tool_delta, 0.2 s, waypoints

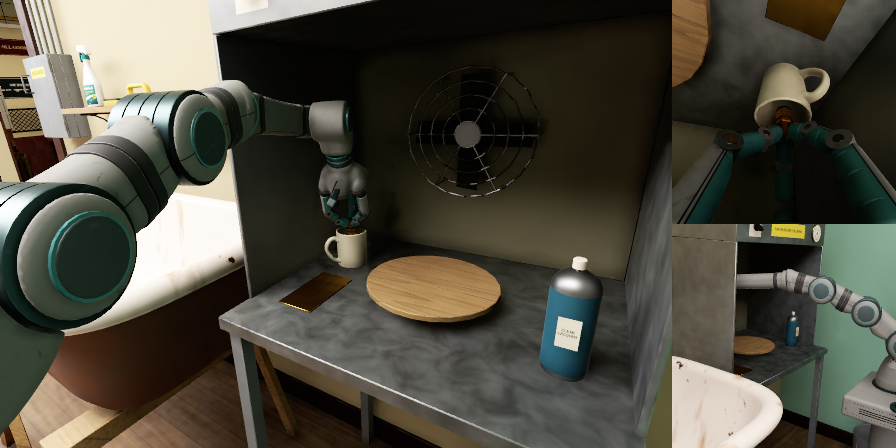R 23 305 940, 11 91 41, -71 -21 67, 6, tips 0 -12 178, 13 7 178, -10 6 178. Camera 431, -2 32 95, 100 5 0

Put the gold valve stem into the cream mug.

R506497517500500500494t501511494i484490489m513493492
